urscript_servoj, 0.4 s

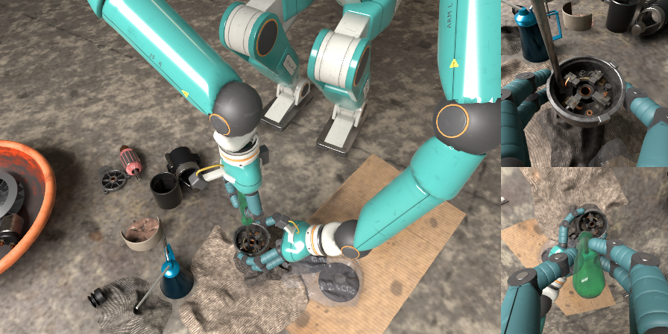R joints 131 19 -109 76 91 -59 -153, 525 95 269, -2 0 -100, -51 -86 1, 13, tips 0 -15 145, 12 13 145, -12 18 146. L joints 83 44 -106 56 -138 -37 -79, 499 88 81, 22 -84 -50, -97 -24 -2, 72, tips 0 46 145, 12 -43 146, -12 -43 146. Torso joints 19. Camera 828 325 846, -51 -36 -78, -54 84 -4
servoj([2.2889, 0.3332, -1.8992, 1.3202, 1.5959, -1.0284, -2.6669]) # right
rq_move(229) # right
set_thumb([0.000, -0.015, 0.145]) # right
set_index([0.012, 0.013, 0.145]) # right
set_middle([-0.012, 0.018, 0.146]) # right
servoj([1.4514, 0.7649, -1.8477, 0.9828, -2.4061, -0.6453, -1.3869]) # left
rq_move(109) # left
set_thumb([0.000, 0.046, 0.145]) # left
set_index([0.012, -0.043, 0.146]) # left
set_middle([-0.012, -0.043, 0.146]) # left
set_torso([0.019])

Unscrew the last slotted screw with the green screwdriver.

servoj([2.2961, 0.3532, -1.8967, 1.3490, 1.5904, -1.0171, -2.1700]) # right
rq_move(255) # right
set_thumb([0.000, 0.012, 0.131]) # right
set_index([0.012, -0.007, 0.136]) # right
set_middle([-0.012, -0.009, 0.134]) # right
servoj([1.4081, 0.7863, -1.7772, 1.0359, -2.3531, -0.5929, -1.4555]) # left
rq_move(139) # left
set_thumb([0.000, 0.012, 0.138]) # left
set_index([0.012, -0.014, 0.142]) # left
set_middle([-0.012, -0.015, 0.141]) # left
set_torso([0.018])
